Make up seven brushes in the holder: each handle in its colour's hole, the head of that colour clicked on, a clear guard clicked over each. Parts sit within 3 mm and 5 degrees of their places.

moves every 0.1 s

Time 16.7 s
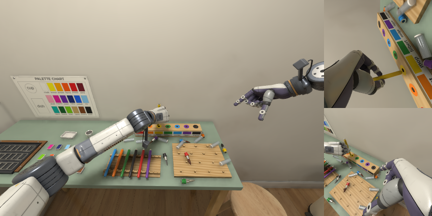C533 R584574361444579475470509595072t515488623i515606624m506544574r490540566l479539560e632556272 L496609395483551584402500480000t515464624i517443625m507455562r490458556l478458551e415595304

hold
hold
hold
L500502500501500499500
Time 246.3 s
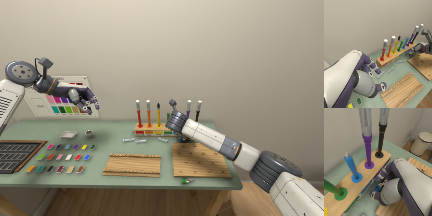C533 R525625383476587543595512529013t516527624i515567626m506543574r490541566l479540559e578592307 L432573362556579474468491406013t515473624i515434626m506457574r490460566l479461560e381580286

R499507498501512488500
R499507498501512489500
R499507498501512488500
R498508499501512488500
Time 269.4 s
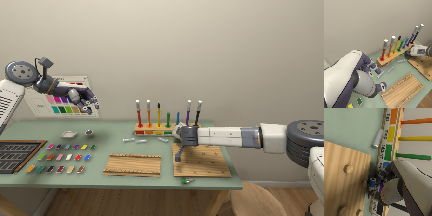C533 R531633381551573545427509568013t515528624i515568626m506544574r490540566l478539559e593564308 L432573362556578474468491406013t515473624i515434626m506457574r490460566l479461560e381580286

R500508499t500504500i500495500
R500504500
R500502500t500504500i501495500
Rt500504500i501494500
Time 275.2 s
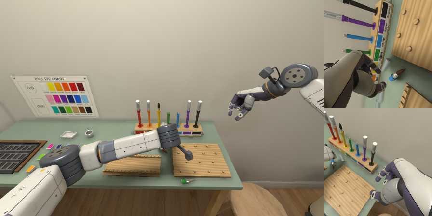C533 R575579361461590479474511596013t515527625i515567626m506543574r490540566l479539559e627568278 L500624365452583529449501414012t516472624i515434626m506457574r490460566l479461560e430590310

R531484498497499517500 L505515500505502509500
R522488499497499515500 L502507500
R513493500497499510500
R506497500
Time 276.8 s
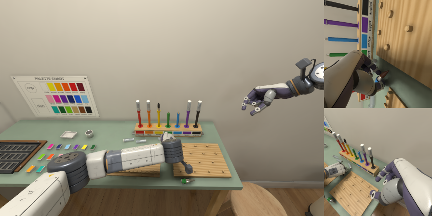C533 R585573360443579475470508595013t515527625i515567626m506543574r490540566l479539559e629569276 L500635366447578534447500415006t515468624i515437626m506457574r490460566l479461560e432595309

Lt500496500i501508499
Lt500496500i501510499
Lt500497499i501508498
Lt501491497i502513496m500500498r500499498l500499498
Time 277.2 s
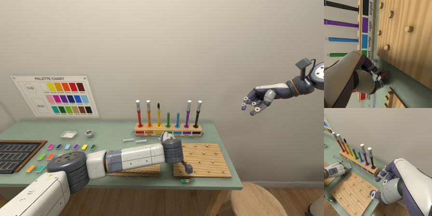C533 R585573360443579475470508595013t515527625i515567626m506543574r490540566l479539559e629569276 L500635366447578534446501416002t515466625i515441627m506457574r490460566l479461560e432595309

L499501500t502485495i503517493m500500497r500500497l500500497
L499494500500499498500t503482493m500500497r500500497l501500497
L500487500500497495500m500500497r500500497l501500497
L501481502500495490500t502487496i502513495m500500497r500500497
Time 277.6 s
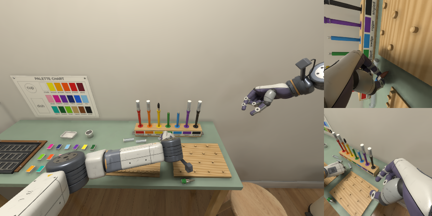C533 R585573360443579475470508595013t515527625i515567626m506543574r490540566l479539559e629569276 L500633366449580533448502415000t515465624i516442626m506457571r490460562l479461556e431594309

L501479503501493486500t501493498i501510497m500500497r500500497l500500498
L501480504501492484500t501494498i501509497m500500497r500500497l500500498e493499499
L502481504501491484500t501493498m500500497l500499498e495499499
L503481505501491484500i501508497m500500497r499499499
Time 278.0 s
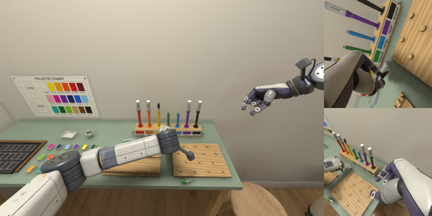C533 R585573360443579475470508595013t515527625i515567626m506543574r490540566l479539559e629569276 L501625367464589529459513410002t515466624i516443626m506456567r491460559l479460554e429594308

L503481505502491483500m500499498l500499499
L503482506502491483500
L503482506502491483500r500498499l500499499
L505483506501492484500
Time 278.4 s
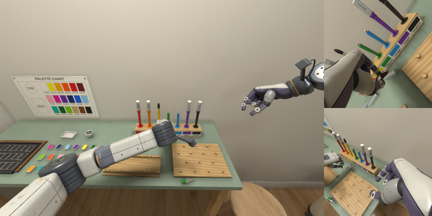C533 R585574360443579475470508595013t515527625i515567626m506543574r490540566l479539559e629569276 L503618369483595528476523406002t515466624i516442626m506456565r490459558l478459553e428596307

L505483507501492484500
L505483508501491483500
L505484507502491483500
L505485507502491483500e503504499
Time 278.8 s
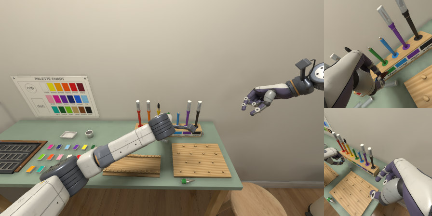C533 R585574360443579475470508595013t515527625i515567626m506543574r490540566l479539559e629569276 L506611372503596528494528404002t515466624i516442626m506455565r490458558l478459552e429598306

L505485508502491483500
L506485509501491483500
L506486509501492483500t502491498
L507486509502492483500
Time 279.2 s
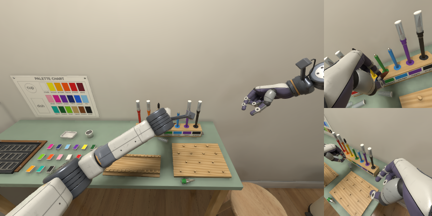C533 R585573360443579475470508595013t515527625i515567626m506543574r490540566l479539559e629569276 L509604376522592532513529405002t515466624i516442626m506455565r490458558l478459552e431600305

L506487509502491484500
L507487510501491484500
L507488511501491483500
L507489511502491483500e510505498
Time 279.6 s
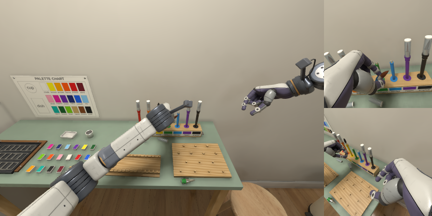C533 R585573360443579475470508595013t515527625i515567626m506543574r490540566l479539559e629569276 L512599380537586536529526408002t516466624i516442626m506455565r490458558l478459552e436603304

L507489511502491483500
L507490512502491483500
L508491512501492483500
L507492513501492483500
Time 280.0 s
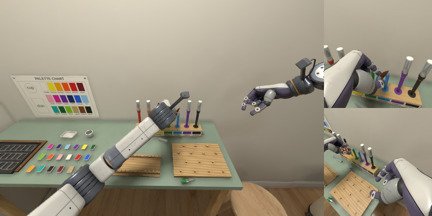C533 R585573360443579475470508595013t515527625i515567626m506543574r490540566l479539559e629569276 L516595385552574544546519414002t516466624i516442626m506455565r490458558l478459552e441605303

L507493514502491484500
L507496515502491484500
L506498515501491484500
L505501516501492485500e512503497
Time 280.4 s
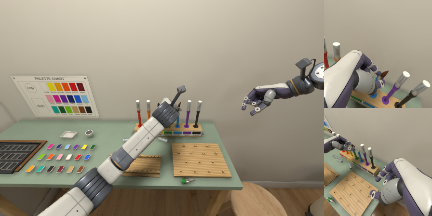C533 R585573360443579475470508595013t515527625i515567626m506543574r490540566l479539559e629569276 L519591392562558553561506421002t516465624i516442626m506455565r490458558l478459552e448607302

L503503515501494488500
L501503509501497493500
hold
L500500500
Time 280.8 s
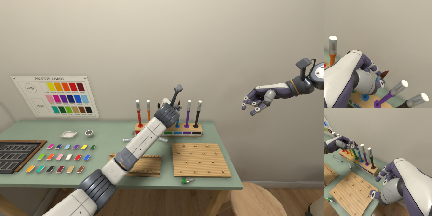C533 R585573360443579475470508595013t515527625i515567626m506543574r490540566l479539559e629569276 L520592396565550557566500425002t516465624i516442626m506455565r490458558l478459552e450608301

hold
hold
hold
hold
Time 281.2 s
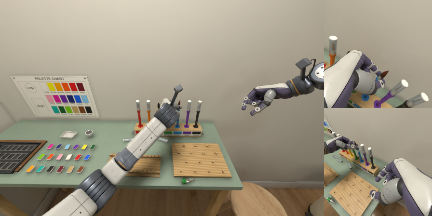C533 R585573360443579475470508595013t515527625i515567626m506543574r490540566l479539559e629569276 L520592396565550557566500425002t516465624i516442626m506455565r490458558l478459552e450608301

hold
hold
hold
hold
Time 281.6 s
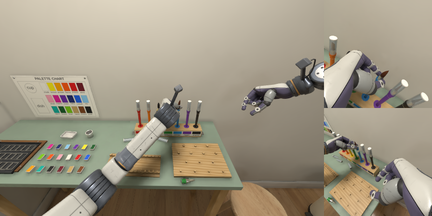C533 R585573360443579475470508595013t515527625i515567626m506543574r490540566l479539559e629569276 L520592396565550557566500425002t516465624i516442626m506455565r490458558l478459552e450608301

hold
L501502501499500502500e498496503
L501504502498500503500e496493505
L500505502499500503500e495493505
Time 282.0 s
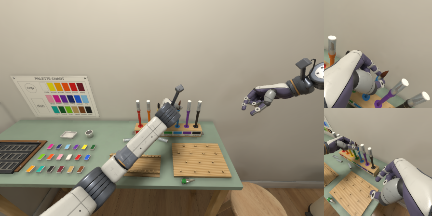C533 R585573360443579475470508595013t515527625i515567626m506543574r490540566l479539559e629569276 L521593396564552556566500425002t516465624i516442626m506455565r490458558l478459552e450607302

L500506501e494496503
L500506499501500502500e495500501
Re501497499 L500506499503500502500e497502499
L501504499502500502500
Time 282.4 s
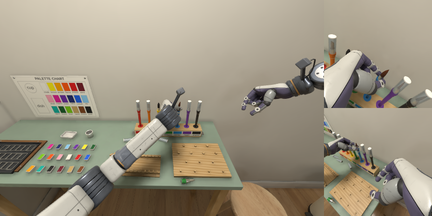C533 R585573360443579475470508595013t515527625i515567626m506543574r490540566l479539559e629568276 L521595396563552558566504425002t517465624i516442626m506455565r490458558l478459552e448606303

Lt500490497i502509497m500500499
Lt499489496i502511497r500500499
L500503501t499487496i502512496m500500498r500499499l500500499
Lt500486495i502514495
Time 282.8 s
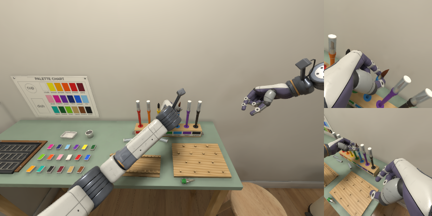C533 R585573360443579475470508595013t515527625i515567626m506543574r490540566l479539559e629568275 L521595396562553558566505425001t517465624i516442626m506455564r490457557l478459552e448606303

L499502501500500499500t500484494i503518493
L498501501502500496500t500483494r500500499
L497503501503500496500
L498508500504500500500t500484494
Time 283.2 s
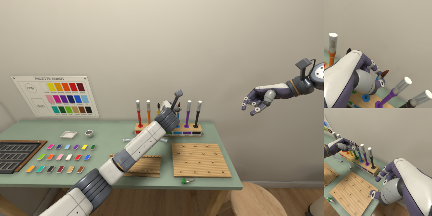C533 R585573360443579475470508595013t515527625i515567626m506543574r490540566l479539559e629568275 L520595396565548559566504425001t517464624i518442626m506455563r490457556l478459551e447608302

L500512500505500504500
L501515499506500506500
L501518500506500506500
L501519501505500506500
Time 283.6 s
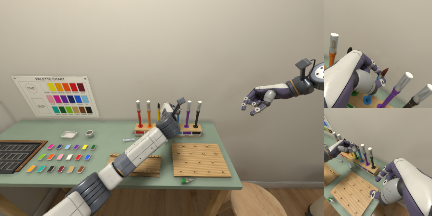C533 R585573361443579476470508595013t515527625i515567626m506543574r490540566l479539559e629568276 L520597396562546564565517426000t519463623i518441626m506455563r490457556l478459551e446610301

L501520502503499505500t498486495i501520492
L500519502500499504500
L500516503497500501500
L500512504494500498500
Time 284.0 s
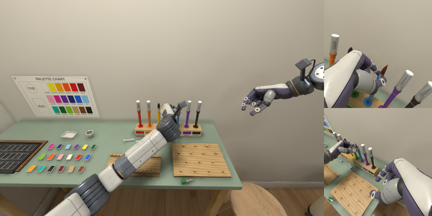C533 R585573361443579476470508595013t515527625i515567626m506543574r490540566l479539559e629568276 L520598396561545565565520426000t522462623i516441626m506455563r490457556l478459551e445611300

L500510504493500498500
hold
hold
hold
L503513501499499502500
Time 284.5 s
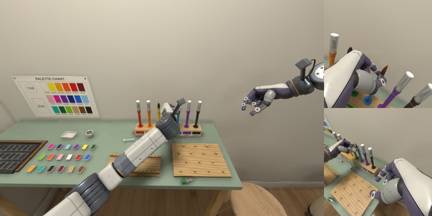C533 R585573360443579475470508595013t515527625i515567626m506543574r490540566l479539559e629568276 L520597396562546564565516425000t521463623i516441626m506455563r490457556l478459551e446610300

L506514500500499503500
L507516499500500503500e502502498
L507515499501500503500e501502499
L505515500
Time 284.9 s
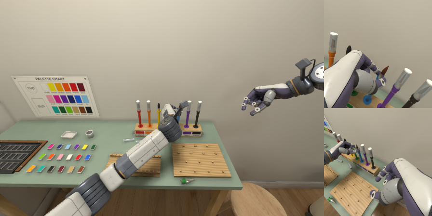C533 R585573361443579475470508595013t515527625i515567626m506543574r490540566l479539559e629568276 L522598396560546566565521427000t520463623i516441626m506455563r490457556l478459551e446611300

L506515501
L506515501
hold
L503513502496501500500
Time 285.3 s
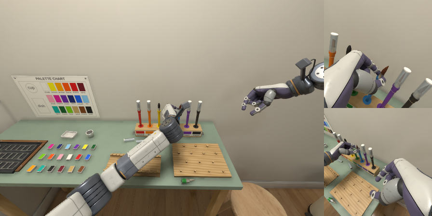C533 R585573361443579476470508595013t515527625i515567626m506543574r490540566l479539559e629568276 L522598396559545566565522427000t520462623i515440626m506455563r490457556l478459551e447611300

L500511504495501499500
L497509505494500498500
L496508505495500498500
L497508504496500499500
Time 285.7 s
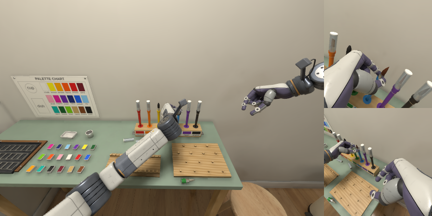C533 R585573360443579475470508595013t515527625i515567626m506543574r490540566l479539559e629568276 L521598396561547564565517426000t520463624i516441626m506455563r490457556l478459551e446610300

hold
hold
hold
L500504502495499498500
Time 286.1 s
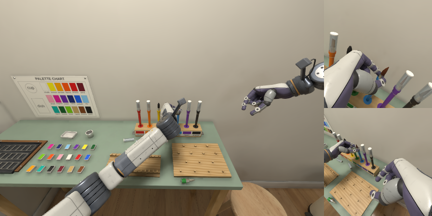C533 R585573360443579475470508595013t515527625i515567626m506543574r490540566l479539559e629568276 L521598396561547563565516426000t520463624i516441626m506455563r490457556l478459551e446610301

L499500502493499496500t498489496i502515495
L500500502495500496500t500496499i501505499
Lt501501500i500499500
L500501500499500500500t501503500i499497500
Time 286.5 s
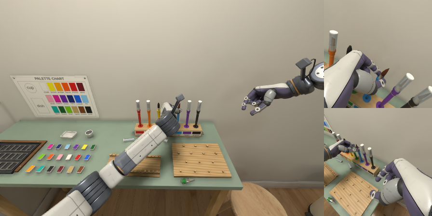C533 R585573360443579475470508595013t515527625i515567626m506543574r490540566l479539559e629568275 L521597396563548561566508425002t519465624i516440626m506455563r490457556l478459551e446609300

Lt501504500i499495500
L500501501t498509500i499490499m500499503r500500503l500501501
Lm500501504r500501504l501502505
Lt497503500i500497499m500501508r500502507l500501504
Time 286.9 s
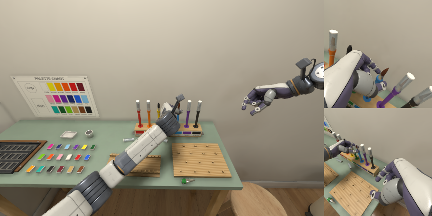C533 R585573360443579475470508595013t515527625i515567626m506543574r490540566l479539559e629568275 L520598396563549561566508425015t518473624i515432626m506455566r490458559l478460553e447609300

L499499499t498500500i500501500l500501503
L496496494500502503500m500499504r499500503l500500502
L493492488500503506500t499497500i500505500m500500504r500501503l501501504
L491488478499504508500t499496500i500504499m500500503l501500503e482498501
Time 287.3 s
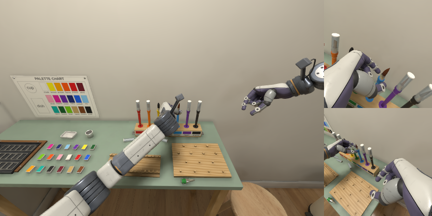C533 R585573360443579475470508595013t515527625i515567626m506543574r490540566l479539559e629568275 L519596394562551559564511424013t516473624i515433626m507456572r490459564l478461557e444609300

L491486468499505510500t499497500i500503500l501500502e480498501
L494486459499506511500t500497499i501505499e481500499
L497487453499506511500t500501500i500499500e485501498
L499489449499505511500t501495499i501505499m500500499e489501498
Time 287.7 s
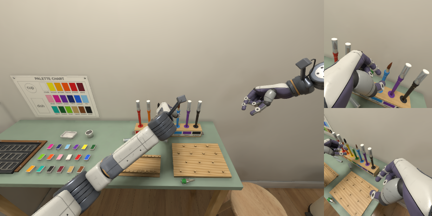C533 R585573360443579475470508595013t515527625i515567626m506543574r490540566l479539559e629568275 L516591378558560554556519419007t515469624i516438625m507456574r490460566l479461559e437609300

L501492447499505511500t500503501i500498501m499500500e493501499
L502496448499506511500t500497499i500505499m500500499e496501499
L504498448499506511500t499502501i499498501m500500501e500501499
L505503449498506511500e503501499
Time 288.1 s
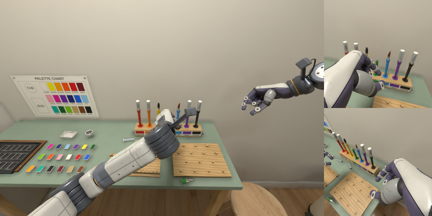C533 R585573360443579475470508595013t515527625i515567626m506543574r490540566l479539559e629568275 L516589359553568550547525416005t515468623i516440625m506456573r490460566l479461559e435609300

L507508449498505511500t500502501e505502499
L507514451499505510500i500499500e506505497
L507521453499506510500e505508494
L507530459499506511500e503510492
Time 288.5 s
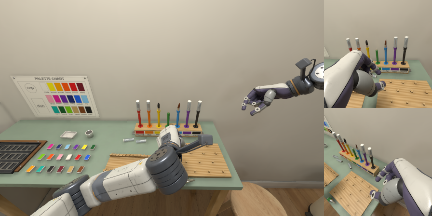C533 R585573360443579475470508595013t515527625i515567626m506543574r490540566l479539559e629568275 L518594336545577545536531412008t515470624i515437626m506456574r490460566l479461559e436611298

L506538465498505511500e500511490
L505544475499505511500e494512489
L504547484499506511500e490511488
L503545491499506511500e489508491
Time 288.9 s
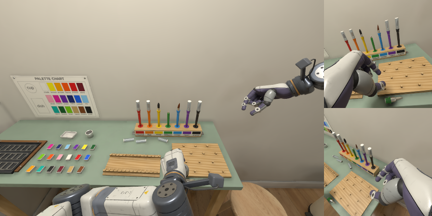C533 R585573360443579475470508595013t515527625i515567626m506543574r490540566l479539559e629568275 L520612325535584541523534409008t515470624i515437626m506456574r490460566l479461559e435616294

L502539496498505510500e491504494
L501530499499505511500
L501520500499505510500
L501509500499504506500
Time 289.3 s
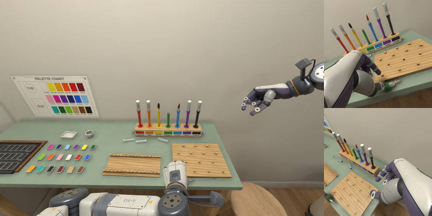C533 R585574360443579475470508595013t515527625i515567626m506543574r490540566l479539559e629568275 L521625323525589537512536407008t515470624i515437626m506456575r490460566l479461559e432617293

L500503501
hold
hold
hold
L500506500
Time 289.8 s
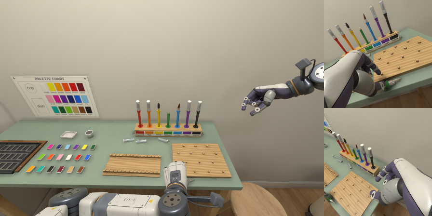C533 R585574360443579475470508595013t515527625i515567626m506543574r490540566l479539559e629568275 L521626323524590536509535407008t515470624i515437626m506456575r490460566l479461559e432617293

L500512500500500501500
L500515500
L500514501
L500512501
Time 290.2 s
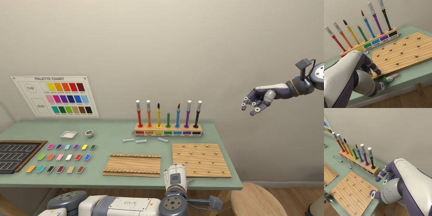C533 R585574360443579475470508595013t515527625i515567626m506543574r490540566l479539559e629568275 L520631324523590536509535407008t515470624i515437626m506456575r490460566l479461559e431618291

L500509500
L501505499
Le500498503
L500500500
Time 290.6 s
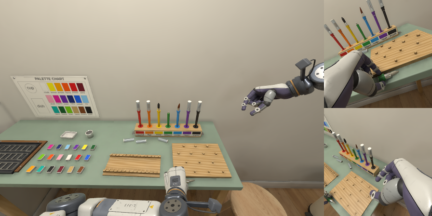C533 R585573360443579475470508595013t515527625i515567626m506543574r490540566l479539559e629568275 L521634324523590536509535407008t515470624i515437626m506456575r490460566l479461559e431619290

Lt500494500i501506500
hold
L500501500t500495500i501506500
Lt500498499i500503499
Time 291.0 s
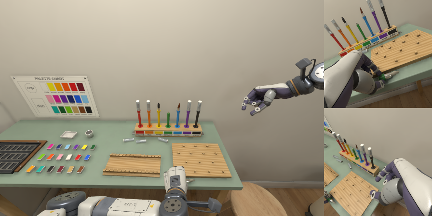C533 R585573360443579475470508595013t515527625i515567626m506543574r490540566l479539559e629568275 L521634324523590537509535407003t515466625i516440626m506456574r490460566l479461559e430618291

Lt501495498i501507497m500500499
Lt501490497i502511496m500500497r500500497l500500498
Lt501488496i502512496
Lm500500497r500500497l501500497
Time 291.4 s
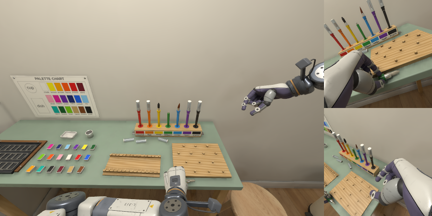C533 R585573360443579475470508595013t515527625i515567626m506543574r490540566l479539559e629568275 L520634324523590536509535407000t515465624i517442625m506456572r490460564l479461558e430618291

Lm500500497r500500497
Lm500500497r500500497l501499498
Lt501491497m500500497r500500497l500500498
hold
Lm500500497r500499497l500500498
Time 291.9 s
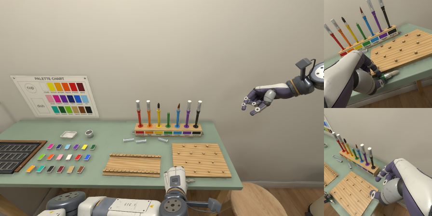C533 R585573360443579475470508595013t515527625i515567626m506543574r490540566l479539559e629568275 L520634324523590536509535407000t515464624i516442625m506456568r491460559l479461554e430618291

hold
Lm500500497l500499498
hold
Lm500499497r499499499l500499499
L500499500
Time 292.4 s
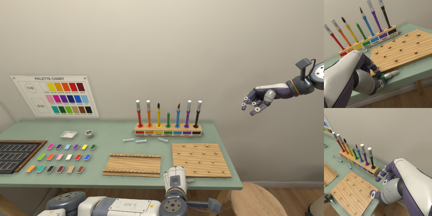C533 R585573360443579475470508595013t515527625i515567626m506543574r490540566l479539559e629568275 L520634324523590536509535407000t515464624i516442625m507455563r490459557l479459552e430618291

L500497500
L500496501r500499499l500499499
L501497501
L501498501
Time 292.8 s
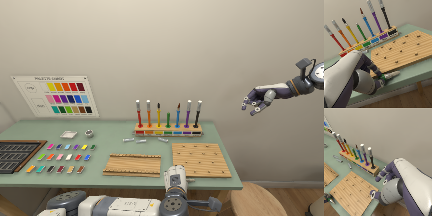C533 R585573360443579475470508595013t515527625i515567626m506543574r490540566l479539559e629568275 L521633324523590536509535407000t515464624i516443625m507455563r490458556l478458551e431618291

L500499500
hold
hold
L500495502
L499489505500501501500
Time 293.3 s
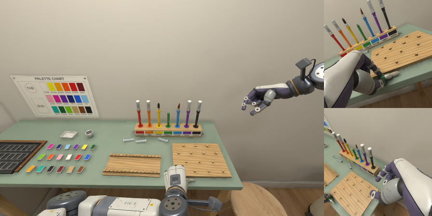C533 R585573360443579475470508595013t515527625i515567626m506543574r490540566l479539559e629568275 L521632324523590536509535407000t515464624i516443625m507455563r490458556l478458551e431618291

L496482512499505501500
L492480521497509501500
L486483531496511501500e472477513
L482489536496512502500e466475511
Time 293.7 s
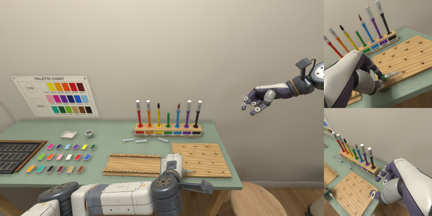C533 R585573360443579475470508595013t515527625i515567626m506543574r490540566l479539559e629568275 L518625332525592531498532405000t515464624i516443625m507455563r490458556l478458551e424612296

L480493538496512502500e465475506
L479496538496512501500e467476503
L477498538496512501500
L477501537496512501500
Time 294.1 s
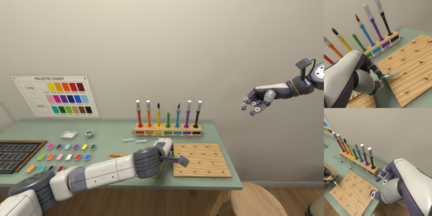C533 R585573360443579475470508595013t515527625i515567626m506543574r490540566l479539559e629568275 L509623347527594521481526405000t515464624i516443625m507455563r490458556l478458551e411602298

L477502538496512502500
L477504537496511502500
L477508536495511501500
L479513533495512501500
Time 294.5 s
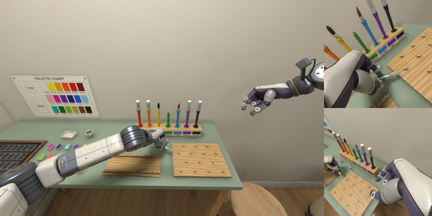C533 R585573360443579475470508595013t515527625i515567626m506543574r490540566l479539559e629568275 L500625362527596510465519408000t515464624i516443625m507455563r490458556l478458551e403594298

L485518524496512501500
L491520514497510501500
L496516505498506501500e501497502
L499510501
